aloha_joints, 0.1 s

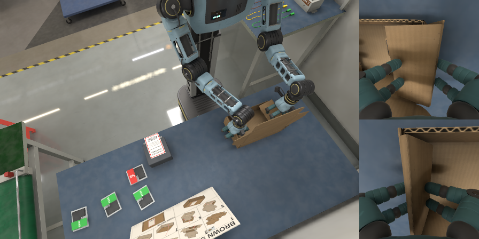R joints 33 -5 -21 59 7 -92 -69, 528 -106 831, 0 -1 -100, 1 100 -1, 18, tips 19 -19 107, 19 15 105, -19 19 113, -19 -18 106. L joints 28 -6 -7 72 8 -98 -80, 529 122 871, 1 -17 -99, -1 99 -17, 54, tips 19 35 117, 19 -35 118, -19 -34 117, -19 34 117. Torso joints 797. Base. Camera 765 -430 1811, -39 9 -92, 37 93 -7
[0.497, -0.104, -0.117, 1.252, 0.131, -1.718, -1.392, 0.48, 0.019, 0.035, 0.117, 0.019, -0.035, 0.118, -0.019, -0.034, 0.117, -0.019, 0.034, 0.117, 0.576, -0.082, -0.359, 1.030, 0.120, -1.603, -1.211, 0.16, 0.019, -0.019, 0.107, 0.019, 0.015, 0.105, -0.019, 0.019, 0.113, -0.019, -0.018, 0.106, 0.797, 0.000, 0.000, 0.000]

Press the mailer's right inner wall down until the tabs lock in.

[0.497, -0.104, -0.119, 1.242, 0.127, -1.708, -1.390, 0.51, 0.019, 0.035, 0.118, 0.019, -0.039, 0.120, -0.019, -0.035, 0.117, -0.019, 0.035, 0.117, 0.609, -0.103, -0.400, 0.911, 0.070, -1.545, -1.179, 0.00, 0.019, -0.007, 0.101, 0.019, 0.003, 0.098, -0.019, 0.007, 0.099, -0.019, -0.002, 0.099, 0.797, 0.000, 0.000, 0.000]
